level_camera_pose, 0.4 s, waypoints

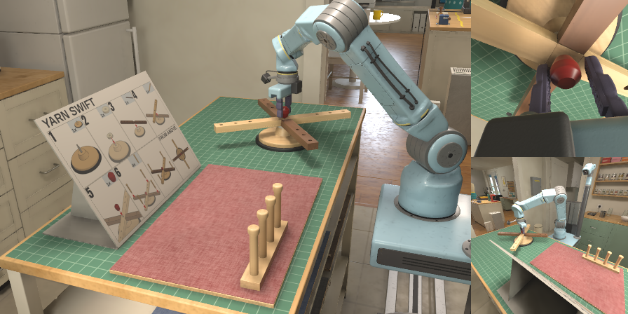R 150 451 1393, 1 100 -1, -59 0 -81, 37. Base. Camera 551, -1 40 92, 100 2 0
R537613598501600499441500419037 B500500500

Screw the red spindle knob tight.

R534613599501600500525499403037
